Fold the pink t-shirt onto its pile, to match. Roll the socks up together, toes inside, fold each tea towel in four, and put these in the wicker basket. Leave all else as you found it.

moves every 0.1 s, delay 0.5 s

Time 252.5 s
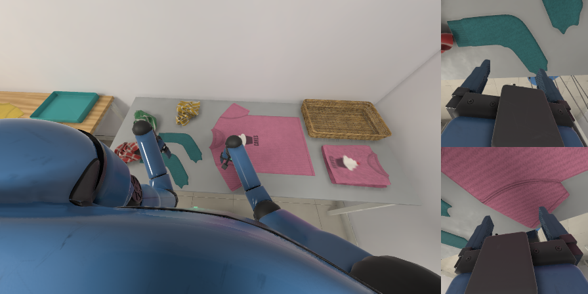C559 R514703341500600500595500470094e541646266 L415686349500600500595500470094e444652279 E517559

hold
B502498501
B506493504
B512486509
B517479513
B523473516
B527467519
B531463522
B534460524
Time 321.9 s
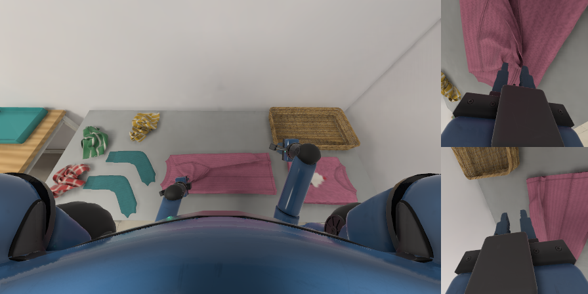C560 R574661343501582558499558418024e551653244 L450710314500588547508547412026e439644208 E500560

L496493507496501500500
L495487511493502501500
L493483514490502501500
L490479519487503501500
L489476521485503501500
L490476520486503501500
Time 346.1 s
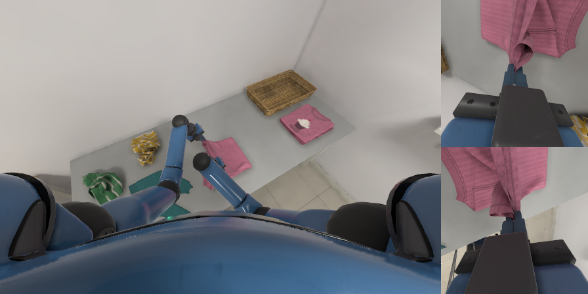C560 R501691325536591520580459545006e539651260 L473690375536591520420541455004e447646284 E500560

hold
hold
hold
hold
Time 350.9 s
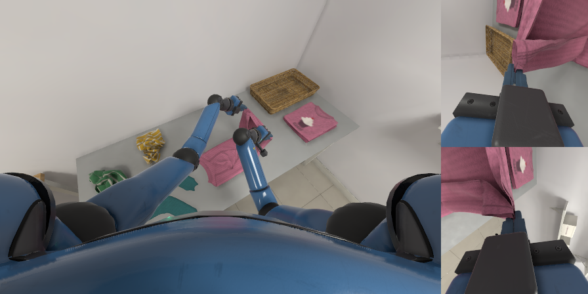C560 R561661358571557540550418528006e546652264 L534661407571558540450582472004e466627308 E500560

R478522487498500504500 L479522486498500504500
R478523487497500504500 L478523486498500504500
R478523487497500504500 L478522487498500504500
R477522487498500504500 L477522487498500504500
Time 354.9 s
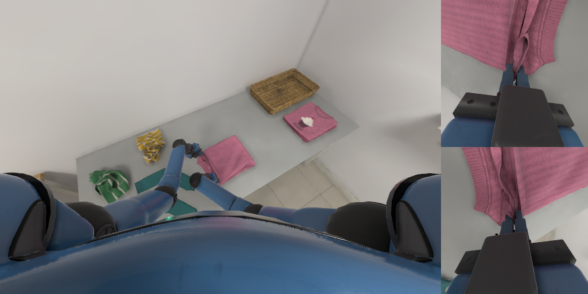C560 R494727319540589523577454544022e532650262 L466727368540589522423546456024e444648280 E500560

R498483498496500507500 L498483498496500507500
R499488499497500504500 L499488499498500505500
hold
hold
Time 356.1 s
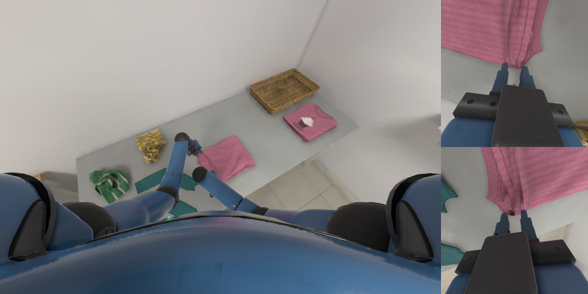C560 R491720317526596514583471547026e537651259 L463720366525596515417529453026e446648279 E500560

R515482510493500512500 L514482511493500512500
R518484511492500513500 L517484511492500513500
R519488511492500513500 L519487511492500513500
R519491511494501512500 L519490511493500512500
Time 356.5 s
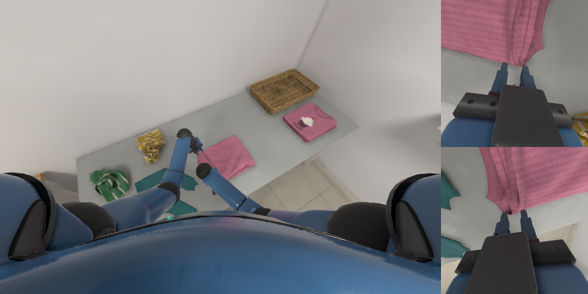C560 R493715319516598509585481548035e541652259 L465715369517598509414519452043e448646285 E500560

R517493510495501510500 L517493510494500510500
R513496507496500507500 L514495508496500507500
R508497505497500504500 L509497505498500504500
R504499502 L504498502499500502500
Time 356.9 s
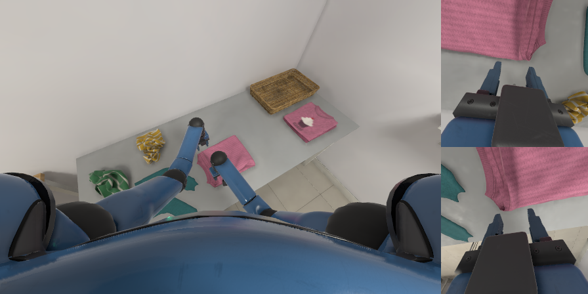C560 R500708324496600498587504549052e545653258 L472708373498600498413497451052e456638298 E500560

R501500500500500500500
hold
R500499500 L500500499
hold
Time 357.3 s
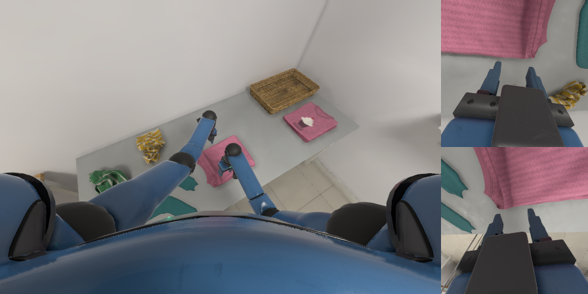C560 R506706328484598491586518548052e547652259 L478706377486599491414483452052e463628308 E500560

hold
B502497500
B507489500
B513477500
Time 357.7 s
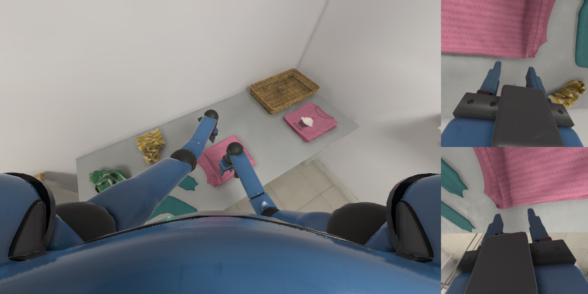C560 R506706328484598492586518548052e547652259 L478706377485599491414483452052e464627309 E500560

B520466500
B525457500
B529451500
B530449500
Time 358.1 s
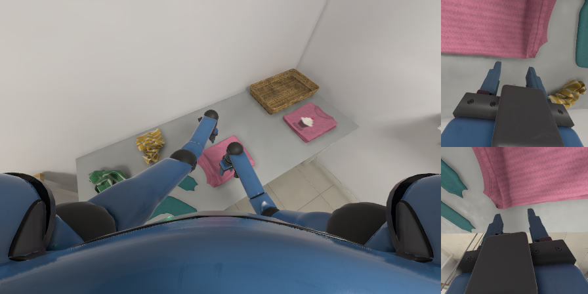C560 R507706328485599492586517548052e549653260 L479706377486599491414483452052e465628309 E500560

B530450500
B527454500
B523460500
B518470500
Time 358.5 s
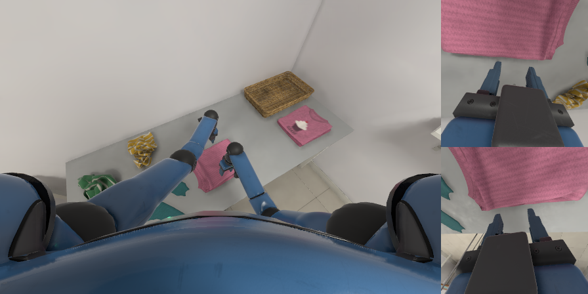C560 R506706328485598492586517548052e547652259 L478706377486599491414483452052e464628308 E500560

B512481500
B505492500
hold
hold
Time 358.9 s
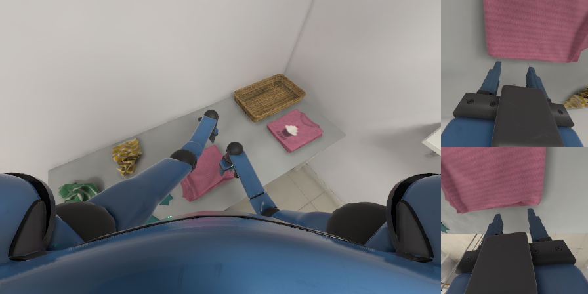C560 R506706327484598491586518548052e544652258 L478706377485598491414483452052e461627307 E500560

hold
hold
hold
hold
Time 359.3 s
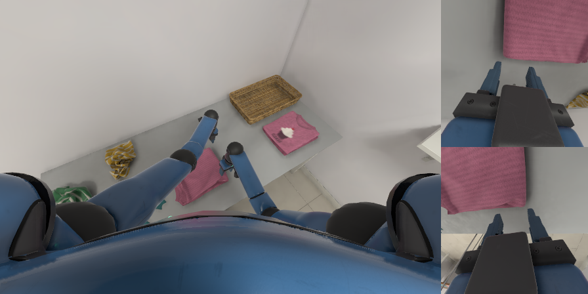C560 R506706328484598491586518548052e547652259 L478706377485598491414483452052e463627308 E500560

hold
hold
hold
R501503497 L501503496
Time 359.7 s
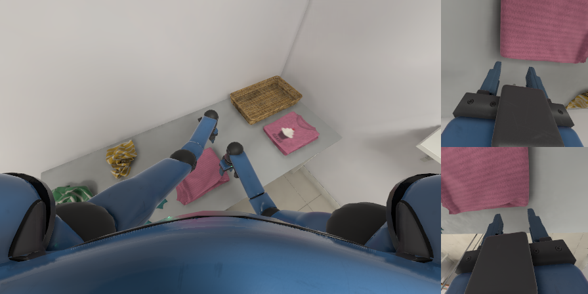C560 R506706328485598492586517548052e547652259 L478706377485599491414483452052e464628309 E500560

R503507496 L505507494
R503506497 L505506495
hold
L500500500501500500500
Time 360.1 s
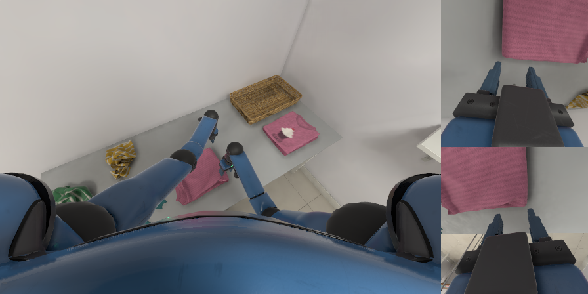C560 R506706328485598492586518548052e547652259 L479706377485599491414483452052e464628309 E500560

hold
hold
R500500499
R501504499e500504500 L500504500e500504500
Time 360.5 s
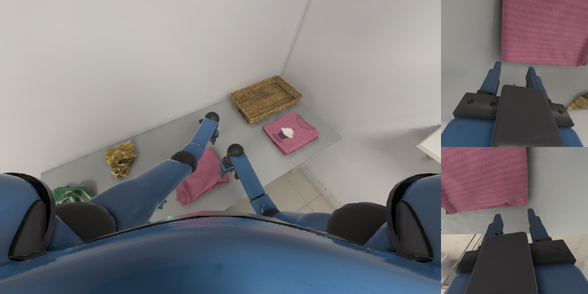C560 R507708327484598492586518548052e547653258 L479708375485598491414483452052e464629307 E500560

R501512500e500512500 L500511500e500512500
R500519500e500519501 L500519500e501518501
R500524500e500521501 L500524500e501519502
R500525500e500520500 L500525500e501518502
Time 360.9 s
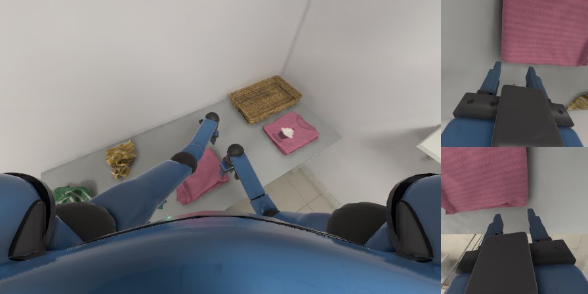C560 R507708327485598492586518548052e548653258 L480708375485599492414483452052e464629307 E500560

R500521500e500520500 L500522500e501518501
R500519500e500520500 L500519500e500520500
R500518500e500520500 L500518499e500521499
R500518500e500520500 L500519499e500520500
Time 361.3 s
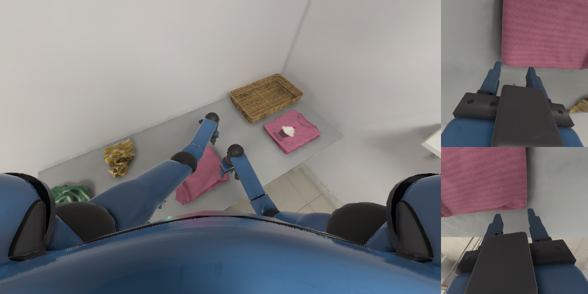C560 R507710326485598492586518548052e548653258 L479709375485599492414483452052e464629307 E500560

R500517500e500520500 L500517500e500520500
R500512500e500519500 L500511500e500521498
Re500510500 Le500512498
hold
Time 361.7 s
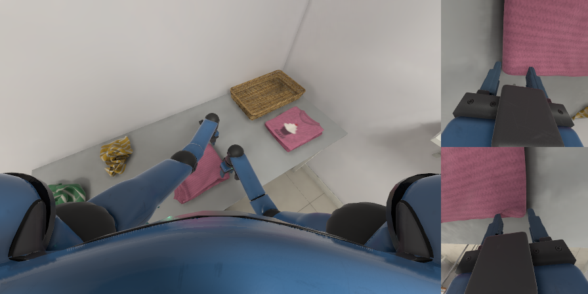C560 R507710327485598492586518548052e548652258 L479710375485599492414483452052e464627307 E500560

L500500500
hold
L500500500
R500501500 L500500500
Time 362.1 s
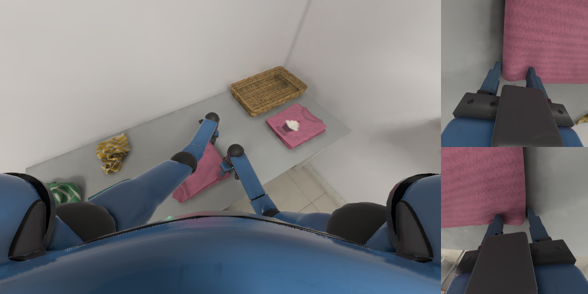C560 R507708326485598492586518548052e548653258 L480708375485599492414483452052e464629306 E500560

R499502500 L500502500
R499502499 L500503499
R500502499 L499503499
R500503499 L499503499
R500503500 L499503500
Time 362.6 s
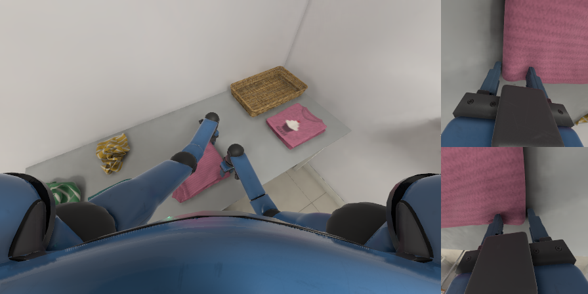C560 R507708327485598492586518548052e548653258 L480708375485599492414483452052e464629307 E500560

R499503500 L500503500
R499503500
L500501500
R500501500
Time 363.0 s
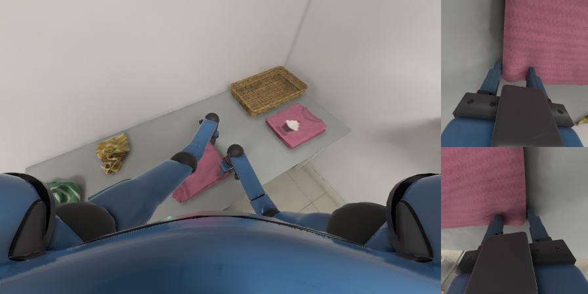C560 R507710326485598492586518548052e548653258 L479710375485599492414483452052e464629307 E500560

hold
hold
hold
hold
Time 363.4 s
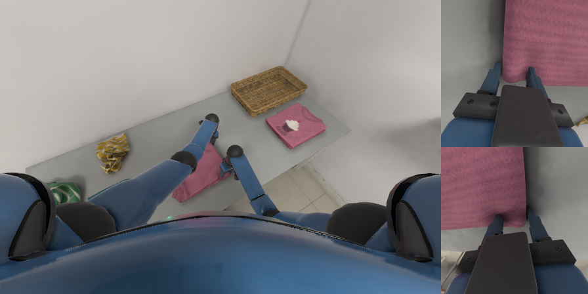C560 R507711326485598492586518548052e548653258 L479711375485599492414483452052e464628307 E500560

R500501499 L500501499
R500502499 L500502499
R500503499 L500502500
L500502500
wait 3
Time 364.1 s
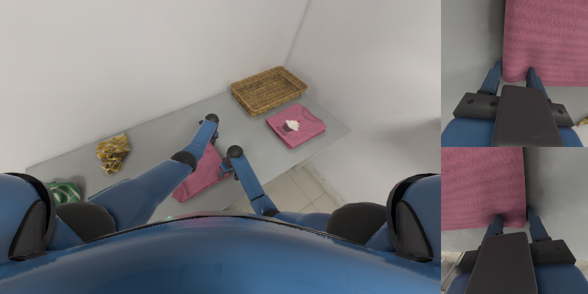C560 R507711326484598492586518548052e548653258 L479711375485599492414483452052e464629307 E500560

L499502500
L499503499
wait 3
R500503499499499500497 L499503499499500501497
hold
L499503499500500500500
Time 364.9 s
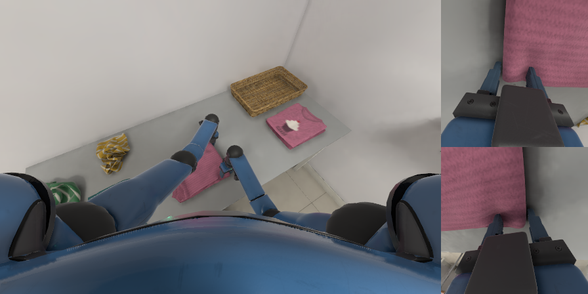C560 R507711327485599492586517548052e548653258 L479711375486599492414484452052e464628308 E500560

hold
R499502500500500500497
L499502500499500501497
R499502500500500501497
L499503500500500500497
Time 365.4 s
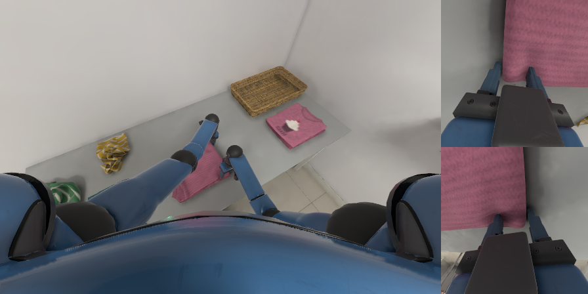C560 R507711327485599492586517549049e547653259 L479711375485599492414483452052e464628308 E500560

R500503500499500500497
L500503500500500500497
R500502500500500500497
L500504500500500500497
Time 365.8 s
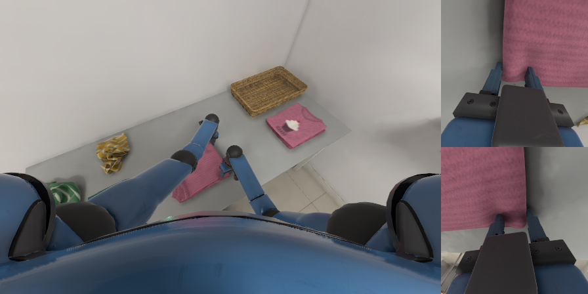C560 R506711327485599492586517549044e547653258 L479711375485598491414482452045e464628309 E500560

R500503500500500500497
L500503500500500499497
R501503500500500500497
L500504500500500500497
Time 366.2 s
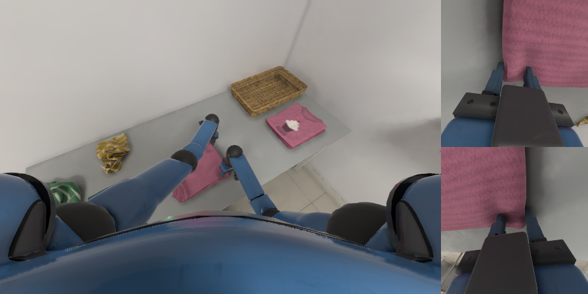C560 R506711327485599492586517549039e548653259 L479711375485598492414483452042e464628309 E500560

R501503500499500500497
L500503500500500499497
R501503500500500499497 L500503500500500499500
L500504500500500500497
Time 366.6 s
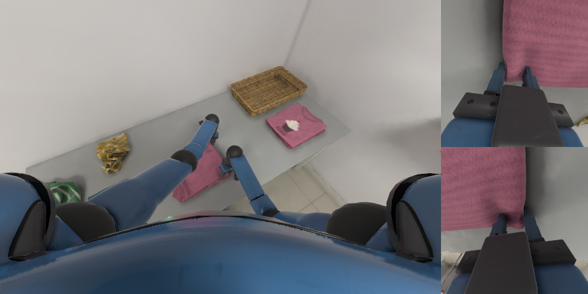C560 R506711327485599492586517549035e548653258 L479711375485598492414483452037e464628309 E500560

R500503500500500500497
L500503500500500499497
R501503500500500499497
L500504500500500499497
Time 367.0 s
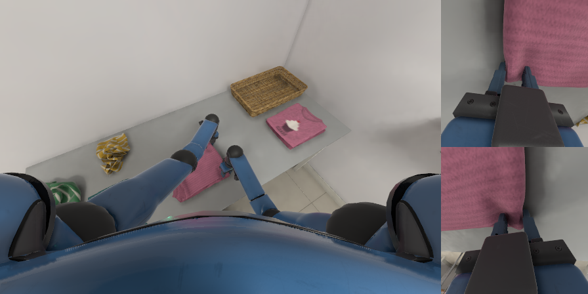C560 R506711327485598492586517549032e548653258 L479711375485598492414483452035e464628309 E500560

R501503500499500499497
L501503500500500500497
R501503500500500500497
L501504500500500499497
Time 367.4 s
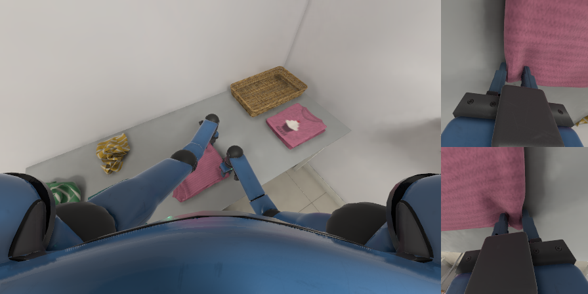C560 R506711327484598492586517549030e548653258 L479711375485598492414483452031e464628309 E500560

R501504500500500499497
L500503500500500499497
R501503500499500499497
L500504500500500499497
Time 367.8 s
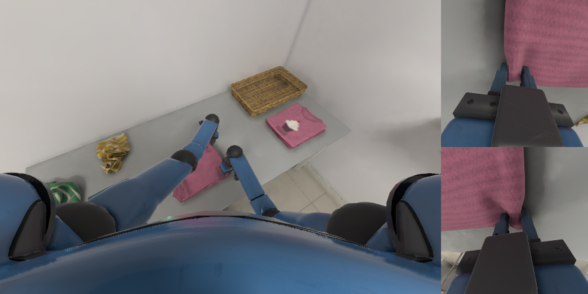C560 R506711327484598492586518549028e548653258 L479711375484598492414482451030e465628309 E500560

R501504500500500500497
L501504500500500500497
R501503500500500499497 L501503500
L501503500500501499497
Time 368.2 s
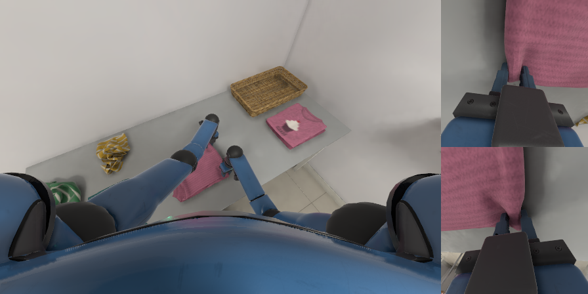C560 R506711327485598492586517549026e548653259 L479711375485598492414483451026e464628309 E500560

R501504500499500499497 L500504500
L500504500500500499497
R502503500500500499497
L501504500500500500497
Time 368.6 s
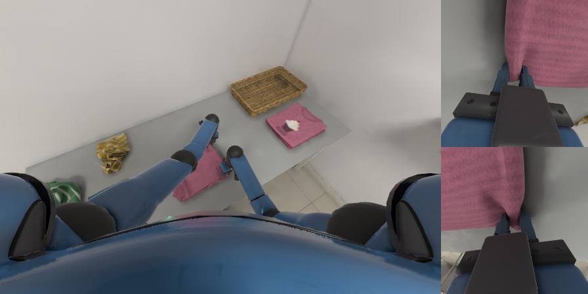C560 R506711327484598492586518549023e548653258 L479711375484598492414482451023e464628309 E500560

R501504501500500499497
L501504500500500499497
R502503500499500499497
L500504500500500499497
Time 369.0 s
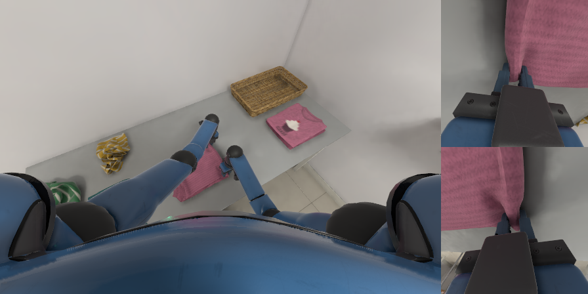C560 R506711327484598492586518549021e548653259 L479711375485598492414483452022e464628308 E500560

R501504500500500499497
L500504500500500500497
R501504500500500500497
L501504501500500499497
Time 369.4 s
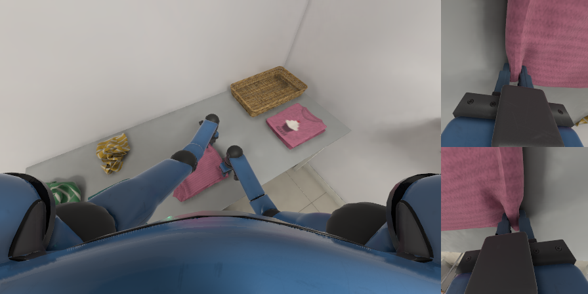C560 R506711327484598492586518549020e548653259 L479711375485599492414483451021e464628308 E500560

hold
L500504500500500500497
hold
L500504500500500499497
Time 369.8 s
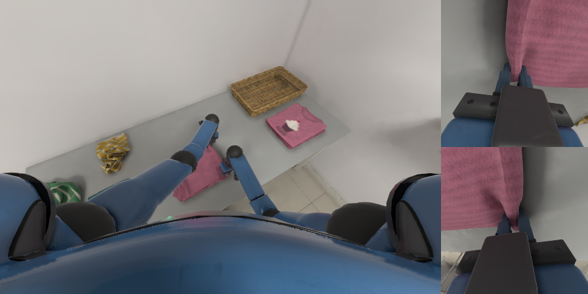C560 R506711327484598492585518549019e548653259 L479711375484598492414482451019e464628308 E500560

hold
L500504500500500500497
hold
L501504501500501499497
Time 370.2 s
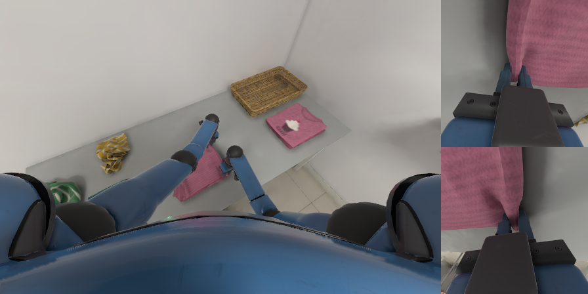C560 R506711327484598492585518549019e548653259 L479711375484598492414482451018e464628308 E500560

hold
L500504500
hold
L500504500500500500497
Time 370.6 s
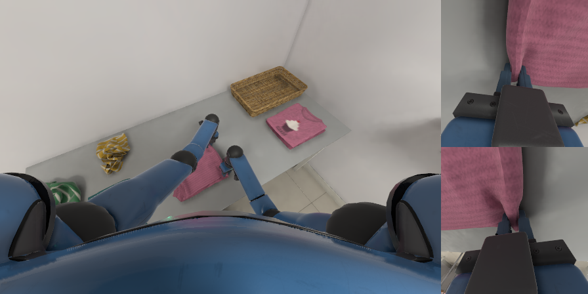C560 R506711327484598492585518549019e548653259 L479711375484598492415482451017e464628308 E500560

hold
hold
R501504500499500499490 L500504500500500499492
R501503500499500499490 L500504500500500499492
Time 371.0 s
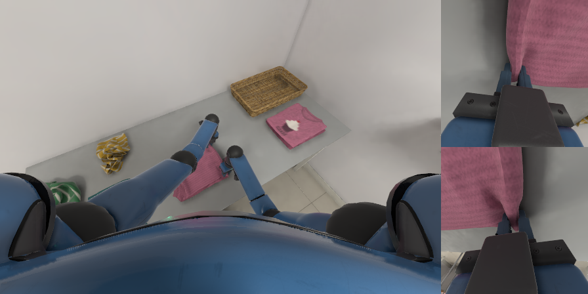C560 R506711327484598492585518549019e548653258 L479711375485599492414483452016e464628308 E500560

R501501500500500499490 L500502500500500500494
R501499501 L500500501500500500494
L500500501500500500494
R501501500500500500494 L500501500
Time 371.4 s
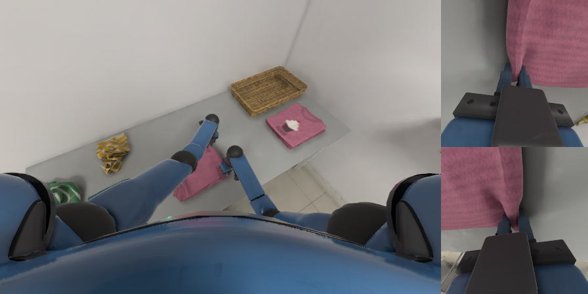C560 R506711327484598492585518549019e548653259 L479711375485599492414483452012e464628308 E500560

R500501500500500500494 L500501500500500500495
R500502500 L500502500500500499495
L500502501500500499495
R501502500
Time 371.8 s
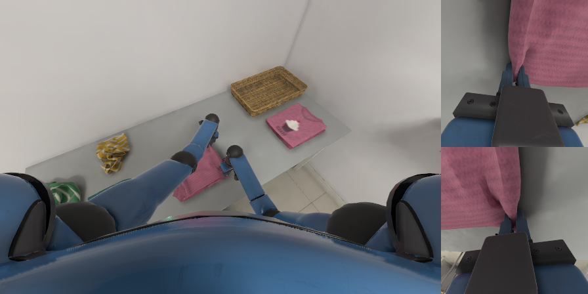C560 R506710326484598492585518549009e547653258 L479710375485598492414483452010e464629307 E500560

hold
L500502500
hold
R501501500500500499500 L500501500
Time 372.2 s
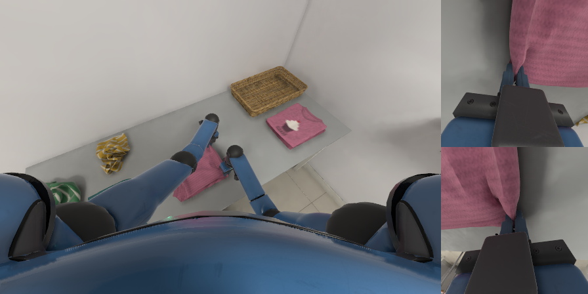C560 R506710327484598492585518549008e548653258 L479710375485599492414483452009e464629308 E500560

R501497501501501496500 L500497501502500498500
R502492501502501494500 L501493502503500495500
R502489501503500494500 L501490501503500494500
R502489501503500494500 L501489501503500494500
R501492501502500496500 L501493500
L501497500501500499500
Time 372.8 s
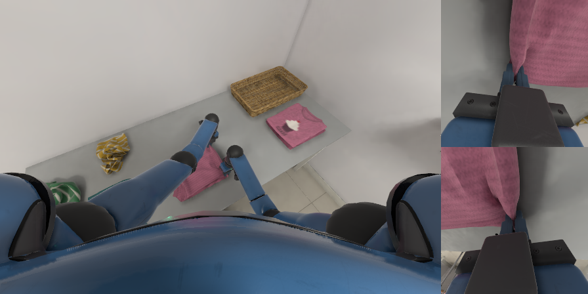C560 R506710326485599492586517549008e547653258 L479710375486599492414483452009e463630306 E500560

hold
hold
hold
hold
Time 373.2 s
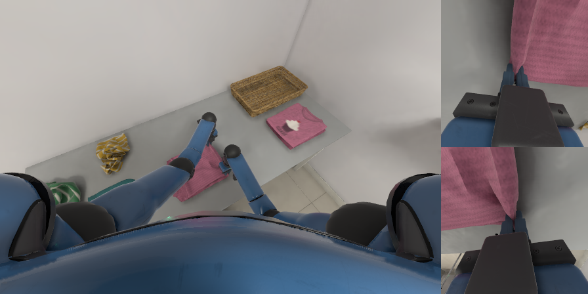C560 R507706327494600497587507549008e547653258 L480706375494600496413493451008e461634302 E500560

R500498499 L500498500
R500492499e500493500 L500493500e499494500
R500485500e500484500 L500485500e499485500
R500478500e500479501 L500478500e499480500
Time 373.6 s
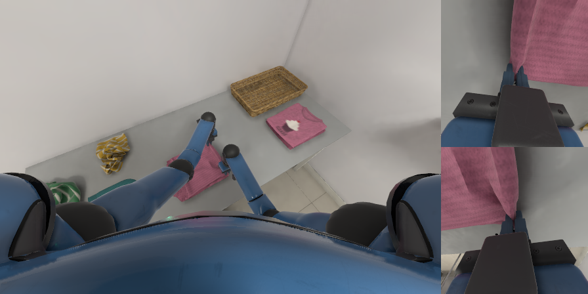C560 R507706327494600496587507549008e547653258 L480706375494600497413493451008e461634301 E500560

R500474499e500479501 L500473500e499480499
R500476499e500480500 L500476500e499481499
R500480500e500480500 L500480500e500481500
R501481500e500480500 L500481500e500481500
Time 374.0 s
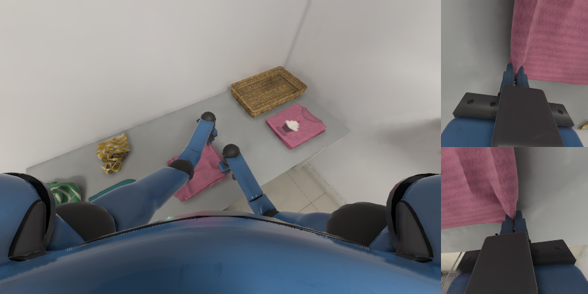C560 R507705327494600497587507549008e547653258 L480705375494600497413493451008e461634301 E500560

R501480500e500480500 L500480500e499481499
R500481500e500480500 L500481500e499480500
R500481499e500480500 L500481500e500480500
R500484499e500480500 L500483500e500480500
